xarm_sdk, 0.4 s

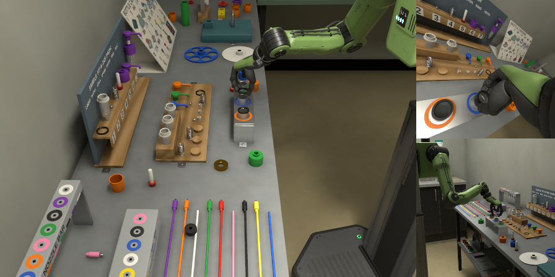R 388 -373 127, 0 0 -100, 57 -82 0, 29, tips 15 24 124, 24 68 125, 6 68 125, -10 42 56. Base. Camera 728 764 857, -15 -77 -62, -98 21 -3
arm.set_servo_cartesian([388.0, -373.2, 126.7, 179.9, -0.1, 34.9])
arm.set_gripper_position(260)
arm.move_thumb(15.1, 23.6, 124.3)
arm.move_index(24.2, 67.7, 125.4)
arm.move_middle(6.3, 68.2, 125.5)
arm.move_ring(-10.2, 42.1, 56.2)
base.move(0.0, 0.0, 0.0)

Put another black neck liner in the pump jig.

arm.set_servo_cartesian([388.1, -372.8, 107.9, 180.0, 0.6, 39.6])
arm.set_gripper_position(128)
arm.move_thumb(16.0, 36.4, 121.7)
arm.move_index(23.0, 60.1, 123.5)
arm.move_middle(6.3, 61.5, 123.5)
arm.move_ring(-10.2, 42.1, 56.1)
